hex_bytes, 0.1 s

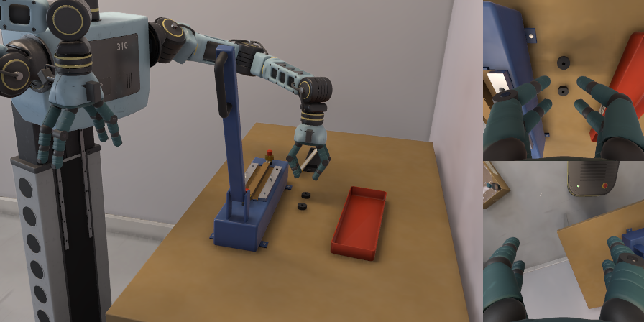R -269 336 855, 0 100 0, 57 0 82, 112, tips 19 -66 131, 19 66 131, -19 66 131, -19 -66 131. L 192 556 1279, -3 99 -12, 97 -1 -26, 34, tips 18 25 131, 19 -25 131, -19 -24 131, -19 24 131. Base. Camera 640, 1 38 92, 100 -3 0

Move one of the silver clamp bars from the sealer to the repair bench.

8008008008008008000008008008008008008008008008008008008007F58047A2800800800B28800800800800800800800800800800800800800800800
